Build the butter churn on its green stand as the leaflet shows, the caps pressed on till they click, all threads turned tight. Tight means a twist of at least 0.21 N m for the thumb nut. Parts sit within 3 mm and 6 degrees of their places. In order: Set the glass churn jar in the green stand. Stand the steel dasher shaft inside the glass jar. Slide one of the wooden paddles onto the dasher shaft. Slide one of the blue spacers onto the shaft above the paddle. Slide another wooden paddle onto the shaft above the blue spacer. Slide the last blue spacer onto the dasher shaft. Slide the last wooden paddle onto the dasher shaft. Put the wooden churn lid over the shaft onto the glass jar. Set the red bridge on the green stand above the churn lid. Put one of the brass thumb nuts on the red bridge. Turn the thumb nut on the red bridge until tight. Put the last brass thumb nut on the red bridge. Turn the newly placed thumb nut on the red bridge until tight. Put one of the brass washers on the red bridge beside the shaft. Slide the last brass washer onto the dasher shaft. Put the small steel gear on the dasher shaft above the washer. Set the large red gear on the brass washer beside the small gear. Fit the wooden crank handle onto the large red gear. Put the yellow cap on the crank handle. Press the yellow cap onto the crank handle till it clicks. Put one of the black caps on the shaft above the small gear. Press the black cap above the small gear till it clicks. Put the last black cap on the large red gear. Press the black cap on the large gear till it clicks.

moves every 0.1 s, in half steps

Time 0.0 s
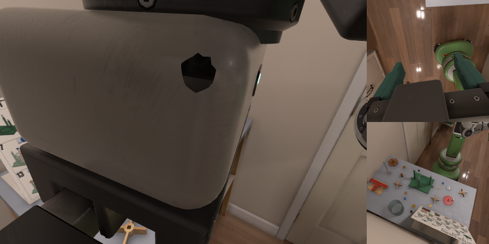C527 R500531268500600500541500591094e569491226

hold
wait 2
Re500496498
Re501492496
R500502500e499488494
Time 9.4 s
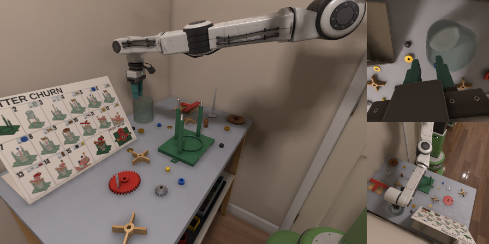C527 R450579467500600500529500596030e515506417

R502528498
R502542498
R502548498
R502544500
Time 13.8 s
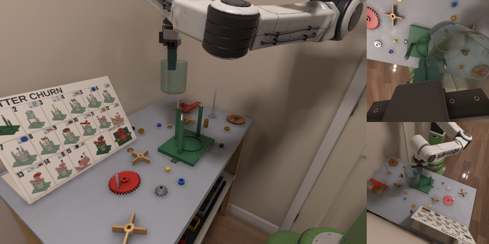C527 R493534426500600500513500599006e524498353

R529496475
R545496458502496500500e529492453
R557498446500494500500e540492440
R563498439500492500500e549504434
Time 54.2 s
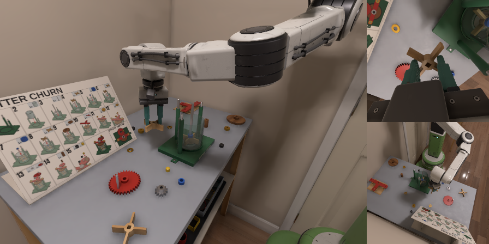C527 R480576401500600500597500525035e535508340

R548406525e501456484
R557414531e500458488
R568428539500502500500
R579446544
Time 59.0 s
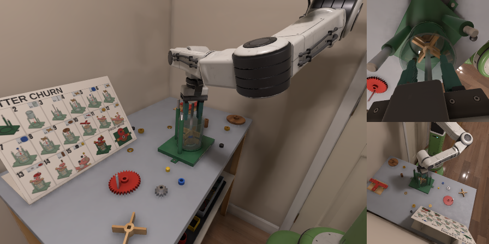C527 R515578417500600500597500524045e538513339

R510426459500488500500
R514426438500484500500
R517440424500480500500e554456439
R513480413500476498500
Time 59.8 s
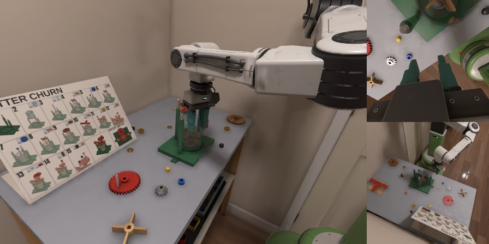C527 R516577386500600500586500551038e562508319

R478582435500482500500
R473582438500482500500
R471582439500482502500e524532501
R470578443500484502500
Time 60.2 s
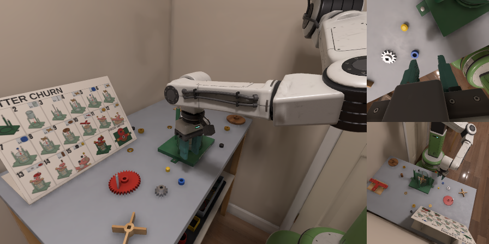C527 R511595373500600500578500562038e569516318

R471570450500484500500
R477554463500488500500
R484534475500492502500
R492516486
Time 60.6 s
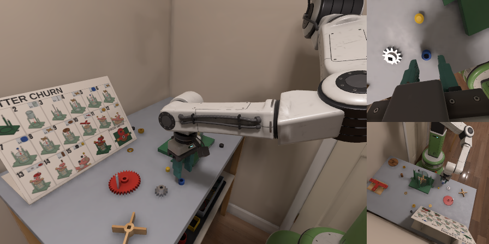C527 R506605366500600501573500568038e571522320

hold
hold
hold
R500518500
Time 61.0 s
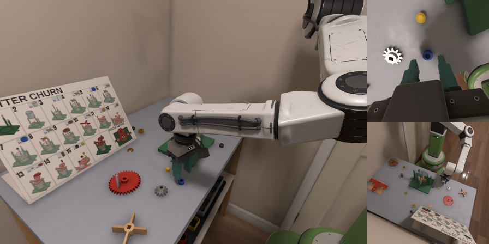C527 R506606365500600500573500568038e571522320

R500536500498500500500
R502542500
R500536500
R500522500
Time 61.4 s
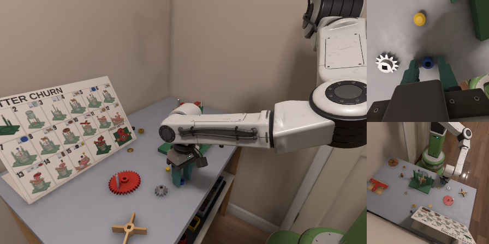C527 R506614365500600500573500568038e571526322

hold
hold
R500500500500500500462
R500500500
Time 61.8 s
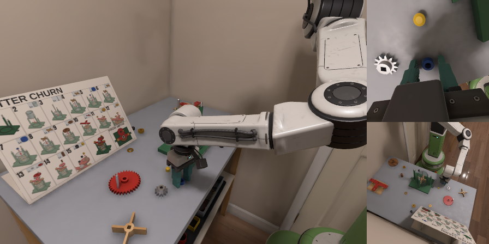C527 R506615365500600500573500568038e571527322

hold
hold
hold
hold
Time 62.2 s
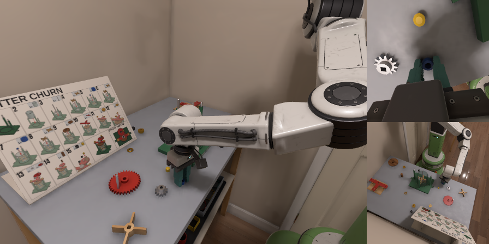C527 R506615365500600500573500568021e571527322

hold
hold
hold
hold
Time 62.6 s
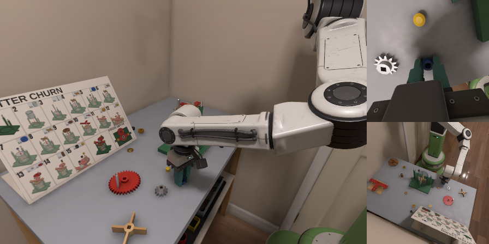C527 R506615365500600500573500568021e571527322

R502482502
R503462505
R511442518e499468485
R521428537e495464485
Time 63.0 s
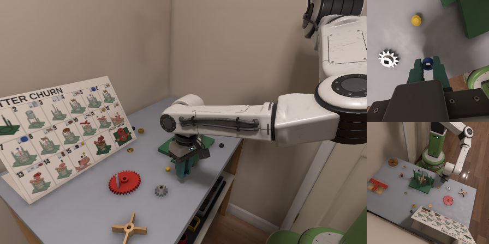C527 R508605368500600500573500568021e571523320

R527420550
R530420557
R529420563
R526422564
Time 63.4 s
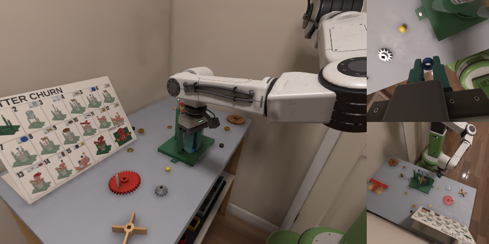C527 R514588381500600499573501568021e568517319

R520422565
R516420564
R512420567e445468520
R507422569e437468529
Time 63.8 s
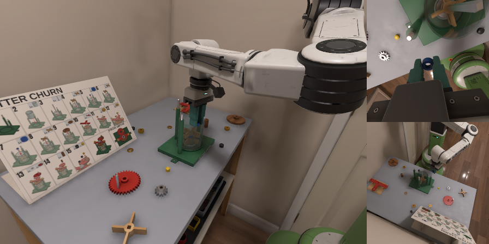C527 R517571395500600500573500568021e558511322

R500428573e432474536
R495436578e426478549
R488452583e424482557
R485470581e429488564
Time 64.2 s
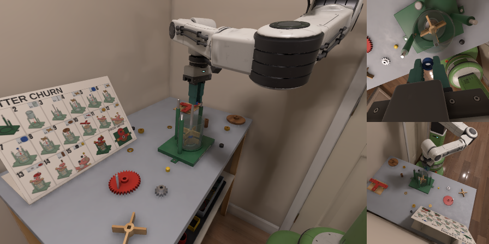C527 R515559412500600499573500568021e543506332

R486484564
R489492545
R494496521
hold
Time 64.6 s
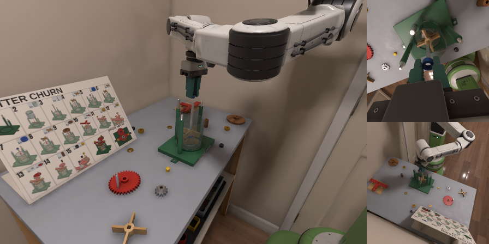C527 R513557420500600500573500568021e534505340

R500500500
hold
hold
hold
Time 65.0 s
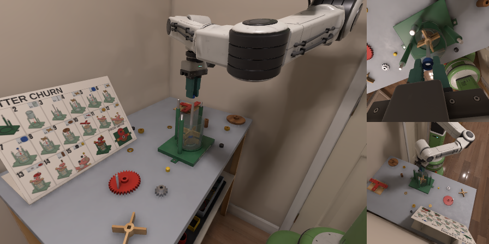C527 R513557420500600500573500568021e534506340

R500502498
R503506496
R503508496
R505510497
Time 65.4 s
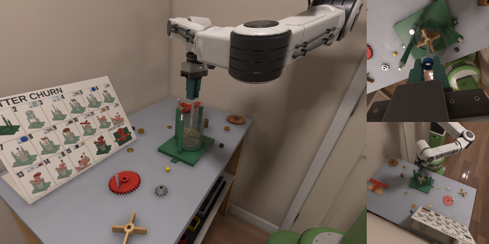C527 R513559419500600500573500568021e535506340

R505510495
R505510495
R505510497
R502510498
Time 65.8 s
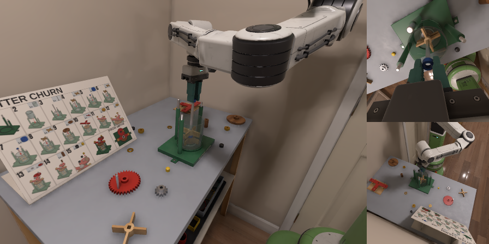C527 R514561418500600500573500568021e536508339

R500510498
R500510498
R500510500
hold
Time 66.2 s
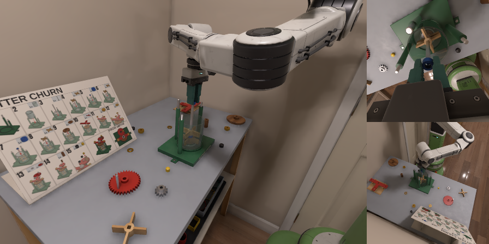C527 R514563418500600500573500568021e537509339

R502502500
hold
hold
R500514500
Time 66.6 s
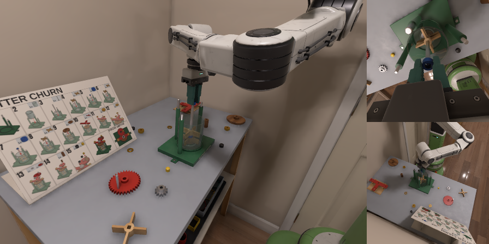C527 R515564418500600500573500568021e537509339

R500530500
R500546500
R500556500e508522502
R500562500
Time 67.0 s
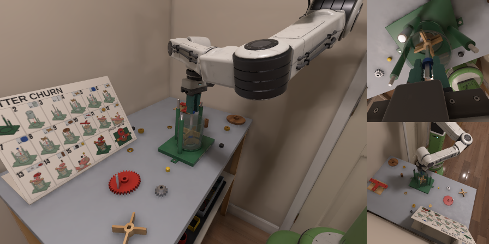C527 R515574418500600500573500568021e538514339

R500560500
R500548500
R500532500500500500510
R500516500
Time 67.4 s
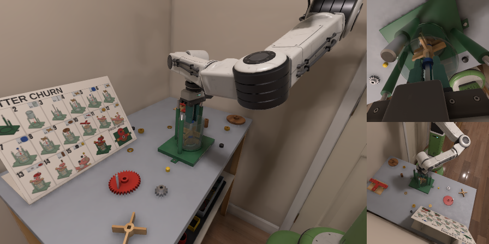C527 R514584418501600500573500568021e540519340

hold
hold
hold
hold
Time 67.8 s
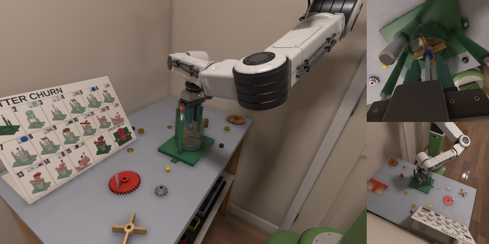C527 R514584418500600500573500568031e540519340

hold
hold
R502482500
R502462500
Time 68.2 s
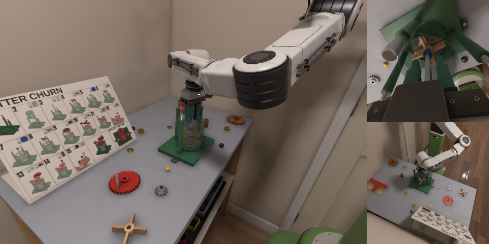C527 R515581418500600500573500568031e540519340

R500436500
R498418498500500500521
R497406493e485444491
R495410485
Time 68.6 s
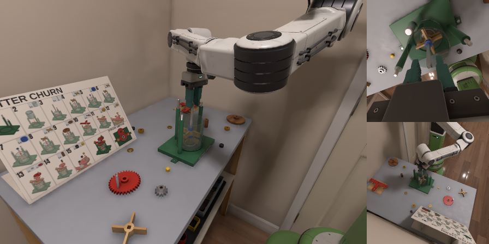C527 R514564417500600500573500568031e537510338

R482442456
R468480423500500500500
R459504407
R457514404
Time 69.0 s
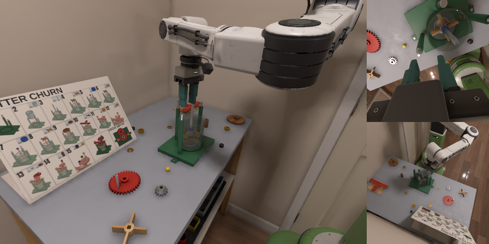C527 R507560401500600500573500568041e545505330

R459520405e551496459
R461524407e545496466
R462532411e542504471
R464542414e536514480
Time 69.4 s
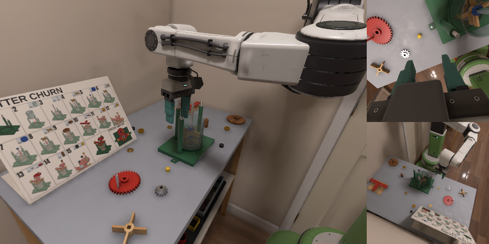C527 R500565384500600500573500568052e555505322

R465548416e531518486
R465550418e524516490
R465552418500502500500e520516494
R465552418e515516497
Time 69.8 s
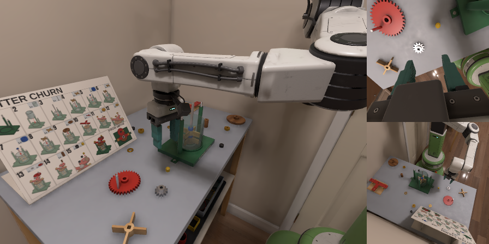C527 R491577364501600500574499568052e560509320

R465550418e510518500
R465550418e504516503
R463550418
R463550418
